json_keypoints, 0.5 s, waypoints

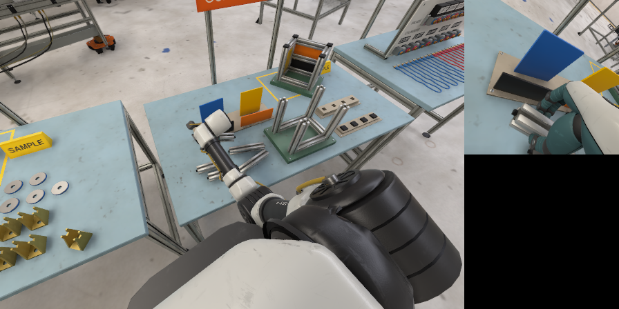R 544 -310 112, -1 -1 -100, 85 -53 0, 22, tips 14 26 124, 23 63 125, 6 63 125, -10 42 56, -22 42 51. Base. Head -35 55. Camera 51 -45 766, 47 -33 -82, -57 -82 0
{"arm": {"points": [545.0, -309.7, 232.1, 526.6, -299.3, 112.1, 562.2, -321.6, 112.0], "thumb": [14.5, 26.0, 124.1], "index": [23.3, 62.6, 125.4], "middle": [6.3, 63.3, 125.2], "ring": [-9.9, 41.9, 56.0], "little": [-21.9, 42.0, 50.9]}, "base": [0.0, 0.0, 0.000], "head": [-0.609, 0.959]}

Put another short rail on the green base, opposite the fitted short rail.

{"arm": {"points": [481.4, -451.3, 318.7, 473.0, -441.8, 198.6, 484.1, -466.4, 198.9], "thumb": [17.0, 43.8, 119.2], "index": [21.8, 52.2, 122.2], "middle": [5.9, 54.8, 121.8], "ring": [-10.4, 41.4, 56.7], "little": [-21.5, 42.0, 50.7]}, "base": [0.1, 0.1, 0.000], "head": [-0.608, 0.959]}
